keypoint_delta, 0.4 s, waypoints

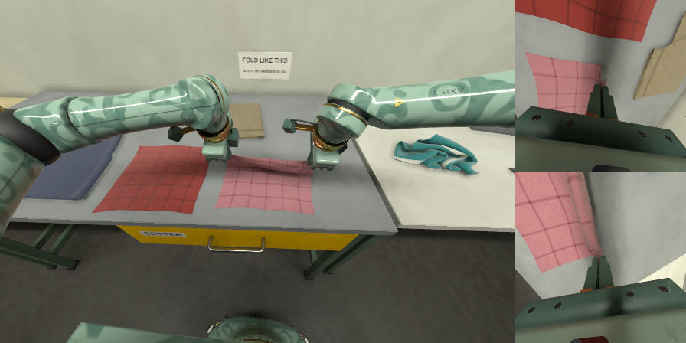R 153 339 340, 3 92 39, 8 -39 92, 2. L -86 335 359, 4 93 37, 8 -37 92, 2. Base. Head 6 49. Camera 1276, 0 75 66, 100 0 0

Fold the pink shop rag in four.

R499526437502488531502488521 L499526437501488521503488531 B500501500
